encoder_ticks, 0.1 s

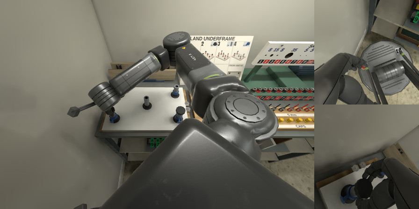R joints 84 38 -99 124 42 -90 103, 421 -119 941, 0 0 -100, 97 -23 0, 43, tips 15 16 124, 24 74 125, 6 74 125, -10 42 56, -22 41 51. L joints -35 10 -4 140 22 -102 28, 101 146 789, -61 -36 -71, -75 -2 66, 96, tips 15 12 123, 21 -106 124, 4 -106 125, -13 -107 122, -28 -104 102. Torso joints 335. Base. Head -46 54. Camera 47 -53 1417, 40 -42 -81, -72 -69 1
3004,2475,925,3455,2527,1020,3219,43,15,16,124,24,74,125,6,74,125,-10,42,56,-22,41,51,1654,2163,2002,3638,2300,889,2371,96,15,12,123,21,-106,124,4,-106,125,-13,-107,122,-28,-104,102,335,0,0,2048,1524,2662

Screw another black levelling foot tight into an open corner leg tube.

3027,2554,895,3473,2517,1216,3000,54,15,11,124,24,81,125,6,81,125,-10,41,60,-22,40,54,1654,2163,2002,3638,2299,890,2371,96,15,12,123,21,-106,124,4,-106,125,-13,-107,122,-28,-104,102,336,0,0,2048,1526,2660
